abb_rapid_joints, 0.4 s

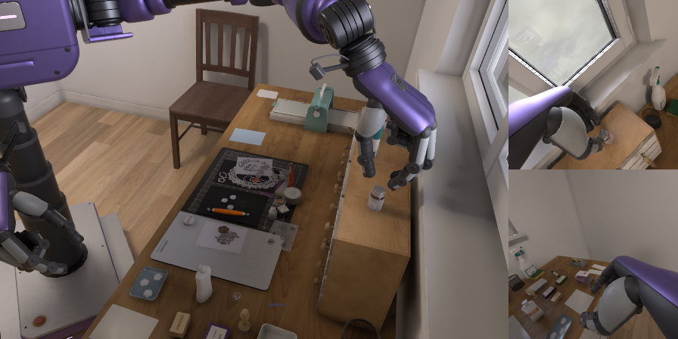R joints 88 16 -114 128 -164 90 -7, 619 76 920, 36 64 -68, 85 -52 -4, 37, tips 27 38 218, 26 126 219, 11 76 130, -17 70 116, -37 68 104. L joints 114 60 -107 76 71 -70 54, 906 750 1137, 0 -1 -100, -82 -57 0, 30, tips 26 -54 218, 42 -111 219, 11 -110 219, -17 -71 114, -38 -69 101. Torso joints 479. Camera 1391 147 1684, -69 39 -61, 47 88 4
T_ROB_R: MoveAbsJ [87.8,16.0,-114.4,127.8,-164.2,90.1,-7.0], vmax, fine, tool0;
T_ROB_R: g_MoveTo 36.6;
T_ROB_R: Set_thumb [26.7,38.2,217.7];
T_ROB_R: Set_index [26.4,126.4,218.9];
T_ROB_R: Set_middle [11.1,75.7,129.6];
T_ROB_R: Set_ring [-17.2,70.3,115.7];
T_ROB_R: Set_little [-37.2,68.2,104.2];
T_ROB_L: MoveAbsJ [113.8,60.0,-107.4,76.1,70.7,-70.0,54.4], vmax, fine, tool0;
T_ROB_L: g_MoveTo 30.3;
T_ROB_L: Set_thumb [25.8,-53.7,217.8];
T_ROB_L: Set_index [41.7,-110.6,219.5];
T_ROB_L: Set_middle [10.7,-109.8,219.0];
T_ROB_L: Set_ring [-17.3,-70.5,113.7];
T_ROB_L: Set_little [-37.7,-69.2,100.9];
Set_torso [479.1];

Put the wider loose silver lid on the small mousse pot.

T_ROB_R: MoveAbsJ [87.8,16.0,-114.4,127.9,-164.2,90.2,-7.0], vmax, fine, tool0;
T_ROB_R: g_MoveTo 36.7;
T_ROB_R: Set_thumb [26.6,38.4,217.7];
T_ROB_R: Set_index [26.1,126.1,218.8];
T_ROB_R: Set_middle [11.0,75.9,129.7];
T_ROB_R: Set_ring [-17.2,70.2,115.7];
T_ROB_R: Set_little [-36.8,68.3,104.2];
T_ROB_L: MoveAbsJ [114.1,59.8,-107.1,75.9,70.9,-70.6,54.0], vmax, fine, tool0;
T_ROB_L: g_MoveTo 30.0;
T_ROB_L: Set_thumb [26.0,-53.9,217.9];
T_ROB_L: Set_index [41.7,-109.7,219.5];
T_ROB_L: Set_middle [10.6,-109.5,218.9];
T_ROB_L: Set_ring [-17.3,-70.8,114.9];
T_ROB_L: Set_little [-36.5,-68.0,104.1];
